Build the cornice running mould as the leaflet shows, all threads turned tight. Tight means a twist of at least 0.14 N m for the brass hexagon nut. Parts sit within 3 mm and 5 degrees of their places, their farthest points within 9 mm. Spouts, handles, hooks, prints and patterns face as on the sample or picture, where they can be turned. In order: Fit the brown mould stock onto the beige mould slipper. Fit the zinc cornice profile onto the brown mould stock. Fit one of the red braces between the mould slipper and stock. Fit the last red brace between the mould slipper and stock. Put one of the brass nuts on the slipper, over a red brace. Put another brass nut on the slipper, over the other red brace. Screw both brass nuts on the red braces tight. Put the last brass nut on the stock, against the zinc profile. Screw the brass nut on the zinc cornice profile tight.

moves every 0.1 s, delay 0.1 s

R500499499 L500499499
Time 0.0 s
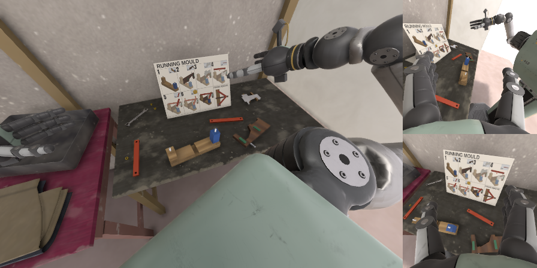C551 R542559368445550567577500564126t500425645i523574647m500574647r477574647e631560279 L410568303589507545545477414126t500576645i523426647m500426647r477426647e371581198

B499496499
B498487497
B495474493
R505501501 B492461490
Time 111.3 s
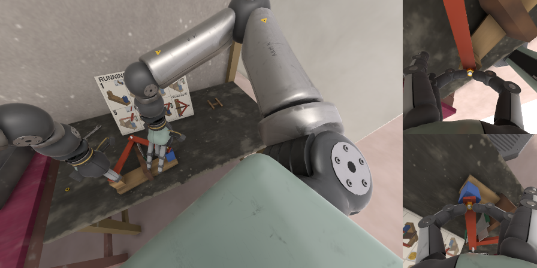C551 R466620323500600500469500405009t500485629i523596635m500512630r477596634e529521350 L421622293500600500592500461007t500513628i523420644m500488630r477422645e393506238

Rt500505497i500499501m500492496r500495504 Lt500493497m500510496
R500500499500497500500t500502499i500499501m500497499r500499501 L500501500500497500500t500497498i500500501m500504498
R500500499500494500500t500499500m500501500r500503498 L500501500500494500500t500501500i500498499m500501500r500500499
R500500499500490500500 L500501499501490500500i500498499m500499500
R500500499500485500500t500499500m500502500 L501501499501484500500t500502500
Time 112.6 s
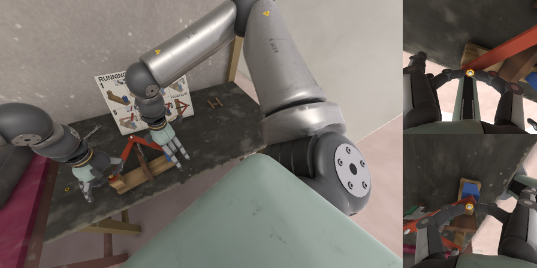C551 R466619322500600500582500442017t500482628i523596635m500516630r477600631e529516348 L421622292500600500560500580017t500518628i523414641m500483630r477417642e387513236

R501499499500446500500 L501499499500443500500i500490492r500487491
R501499500500446500500i500504497r500501499e498492496 L501499499500443500500i500493494
R500500500500446500500i500504496 L500500499500443500500i500495496r500495496
R500499500500446500500 L501500499500443499500e496509500
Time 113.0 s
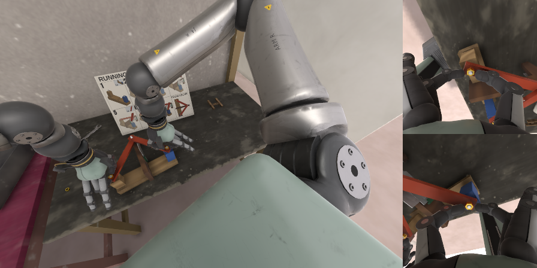C551 R467620323500600500595500530017t500482629i523600632m500517630r477602629e528512346 L421622292500600500469500595018t500518628i523400631m500483630r477400631e384519236

R500500499500446499500 L501500499500443499500
R500499499500446500500e496492495 L501499499500443500500r500499499
R500499499500445500500 L501499500500443500500
R501499499500447500500 L501499500500443500500e498508502
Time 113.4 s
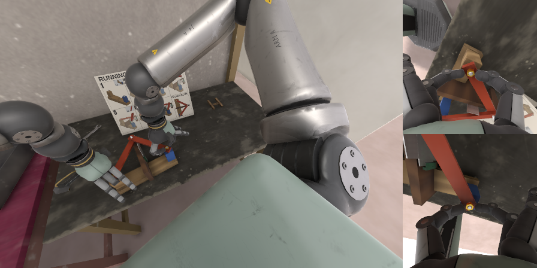C551 R466620323500600500544500590017t500482629i523602629m500517630r477602629e527509344 L421622293500600500408500539018t500518629i523397629m500483630r477398630e382523236

R501500499500464500500 L501500500500443500500e501499501
R501499500500485500500 L500499499500444500500e502497501
L500499499500462500500
L501499500500484500500
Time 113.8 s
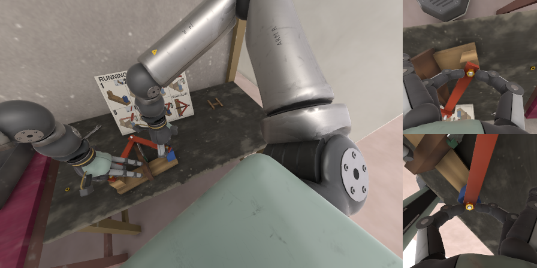C551 R466620323500600500503500600017t500482629i523602629m500517630r477602629e527507343 L421622293500600500406500467018t500518629i523397629m500483630r477398629e383523236

R500500499
hold
Rt500501500m500499500 Lt500499500
R500499499500502500500t500504500m500496500 L500499499500499500500t500496500m500504500
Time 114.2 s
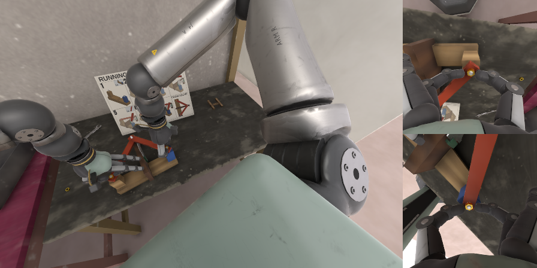C551 R466620323500600500503500600017t500482629i523602629m500517630r477602629e527508343 L421622293500600500411500454018t500518629i523397629m500483630r477398629e382523236

R500499498500505500500t500505500 L500499499500497500500t500495500
R500499498500510500500m500496500 L500499499501503500500m500504500
R501499499500515500500t500504498i500499501m500493497r500499501 L500500499501512500500t500500499m500502499
R501499499500529500500t500510494i500496503m500483489r500496503e500503502 L501500499500529500500t500499499i500502502m500503498r500502502
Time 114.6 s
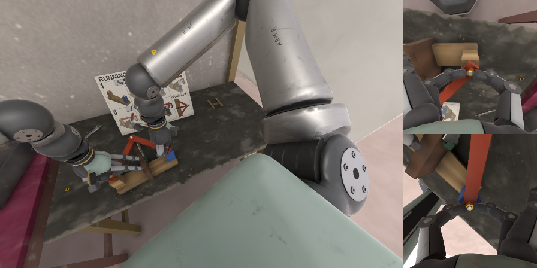C551 R466620323500600500517500598009t500486629i523602629m500512630r477602629e527508343 L421622293500600500409500459011t500515629i523397629m500487630r477398629e382523236

R501500499500544500500t500507495i500495504m500487492r500495504 L501500499500547501500t500498499i500504503m500504498r500504503
R501500499501552501500t500508496i500495504m500486492r500495504 L501499499500556501500r500504504e506489502
R501500499501554501500i500496503m500485492r500496503 L501499498500558500500
R501500499500554500500t500509495i500496503m500484491r500496503 L500500498500559500500i500502501r500502502
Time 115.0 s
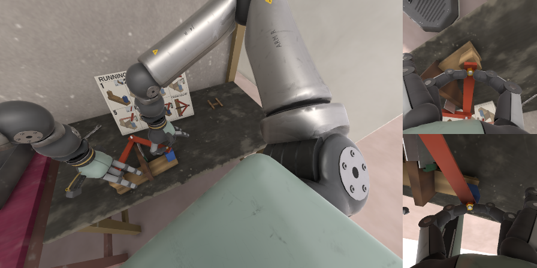C551 R466620323500600500571500570008t500486628i523597633m500512630r477597633e528510344 L421622293500600500403500524009t500515628i523401632m500488629r477401632e383520236

R501500498500554500500i500496503m500483490r500495503e499507504 L500501498500558500500t500497499i500501501r500501500e506490502
R501500498500554500500t500511494i500496503m500482489r500496503 L500500499500558501500r500499499
R500500498500554500500i500495504r500495503 L500500499500559501500m500503500r500500499
R500500498500555500500i500494504m500481488r500496503e499508503 L500500499500559500500i500501501r500501501
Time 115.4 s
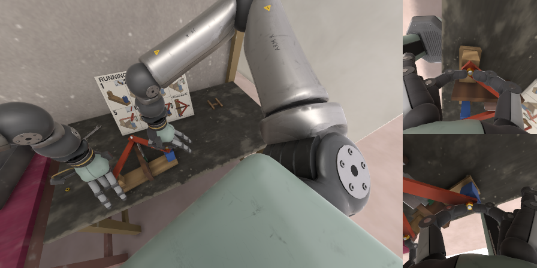C551 R466620323500600500600500497008t500486628i523593636m500512630r477593636e528514346 L421622293500600500456500590008t500514628i523402633m500488629r477402633e386516236

R500500498501554500500t500510494i500493504m500483489r500494504 L500501499500558500500e507490502
R500500498501554500500t500508495i500493504m500486491r500495503 L500501499500558500500t500498499
R500500498500555501500t500507496i500493504m500488493r500494504 L500501499500559501500
R499500498500554501500t500506497i500494503m500490494r500494503e500508503 L500501500501558501500e508490503
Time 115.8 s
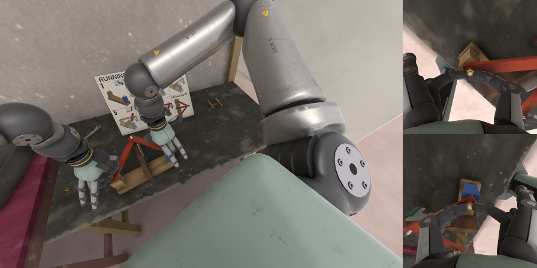C551 R466620323500600500559500419007t500486628i523585641m500511630r477586640e529518348 L421622292500600500550500587008t500514628i523403634m500488629r477403634e389510237

R499500498500555500500t500505497i500494503m500491495r500494503 L500501500500559500500
R499500498500555500500i500495503r500494503 L500501500500559500500i500501501e503499502
R499500499500553501500t500505498m500492496 L500501500500559500500r500501500
R499500499500536501500m500493496r500497502 L500501500500559500500
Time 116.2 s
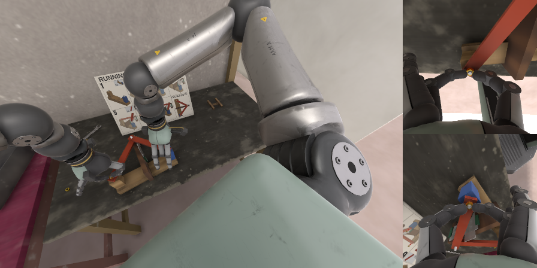C551 R466619323500600500482500402007t500486629i523579645m500511630r477580644e529521350 L420622293500600500598500518008t500514628i523403634m500488629r477404634e391507237

R499500499500515500500r500498501 L500501500500557500500
L500501500501539500500
L500501500501516500500
Rt500504498
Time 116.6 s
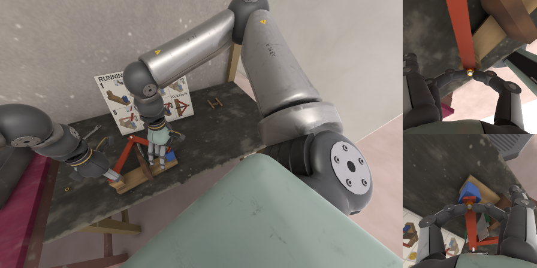C551 R466619323500600500469500405007t500486629i523578645m500511630r477578645e529521350 L420622293500600500593500462008t500514628i523404635m500488629r477404634e393505237

L500500500500500500500
Lr500500501
R500499499500500500500
hold
Lr500501500
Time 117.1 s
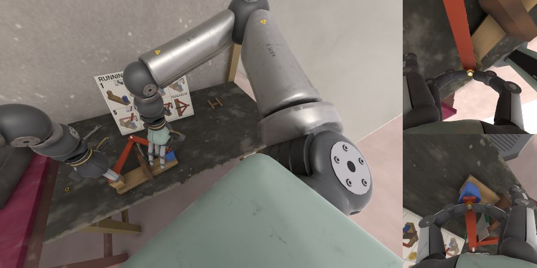C551 R466619323500600500469500405007t500486629i523578645m500511630r477578645e529521350 L420622293500600500592500461008t500514628i523404635m500489629r477403634e393505237

Lr500498498
Lr500498498
R500500499500498500500t500502499m500497498 L501501500500497500500t500499500m500501500r500499499
R500500499500495500500t500499500m500500501 L501501500500495500500t500501500m500501500r500501501
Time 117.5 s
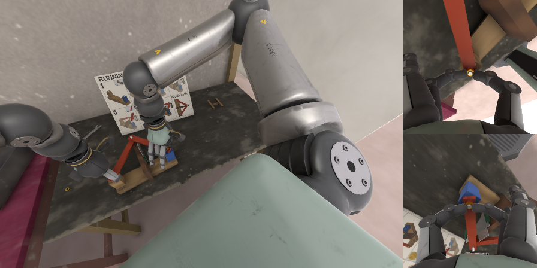C551 R466619323500600500469500405007t500486629i523578645m500511630r477578645e529521350 L420622293500600500592500461008t500514628i523404635m500489629r477403633e393505237

R500501499500491500500m500501500 L500501500500491500500m500499500
R500501499500486500500 L500501500500486500500
R500500499500474500500t500498500m500502500 L501500499500473500500t500502500m500498500r500501501
R501500499500459500500t500498500m500503500 L501500499500458500500t500502500m500497500
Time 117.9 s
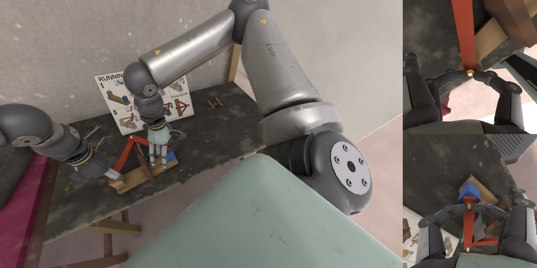C551 R466619322500600500487500401009t500485629i523578645m500512630r477578645e529521350 L420622293500600500597500477010t500515628i523404635m500488629r477404634e392506237

R501500499500450500500t500496500m500505500e499493497 L500500498500448500500t500503500m500497500
R501499499500447500500 L500499498500446500500m500497500
R501499499500446500500t500498500m500502500 L501499498500445500500i500499499r500499499e494509500
R501499499500446499500i500512493r500512494 L501500499500445500500t500501501i500496497m500499501r500496497
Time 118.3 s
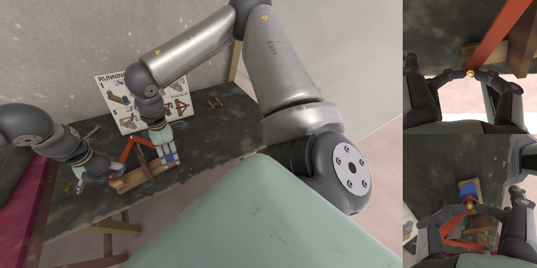C551 R466620322500600500557500418017t500482629i523578645m500516630r477578645e529518349 L420622292500600500587500550015t500518628i523404635m500485629r477404635e389511236

R501499499500446500500i500514492r500514492e498492496 L501500499500445500500i500495496r500495496
R501499500500447500500i500514492r500514492 L500499499501446500500i500495496r500495496
R501499500500446500500i500513491r500513491 L501499499501446500500r500497497
R500500499500446500500i500512491r500510493 L502499499500446499500i500498498e496509501
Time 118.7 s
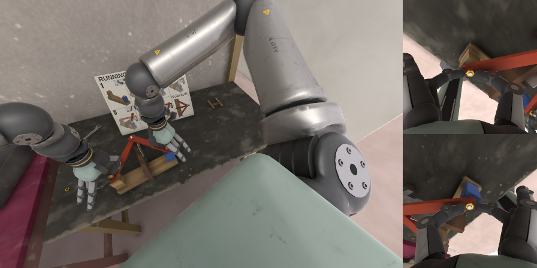C551 R467620322500600500599500483017t500481628i523592638m500516630r477591638e529515347 L421622292500600500523500597017t500518629i523399631m500484630r477399631e386515236

R500500500500446500500r500509493e497492495 L501500499500445499500m500499500
R501499500500446500500r500506495 L501500500500445500500r500496497
R501499499500446500500i500502498 L501500499500445500500i500498498r500496496
R500499499500446499500 L501499499500445500500e496509501
